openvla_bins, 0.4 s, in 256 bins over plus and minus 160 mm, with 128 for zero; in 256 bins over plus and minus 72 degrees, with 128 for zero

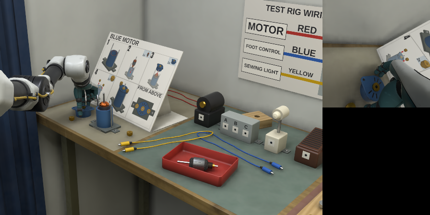R -294 3 1550, -2 93 37, 5 -37 93, 76, tips 15 1 124, 23 92 126, 6 92 125, -10 40 66, -22 39 59. Base. Camera 1477, 2 -93 -38

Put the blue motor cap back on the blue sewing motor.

128 129 129 128 128 128 178 128 133 128 128 125 128 128 124 128 128 128 128 128 128 128 128 128 128
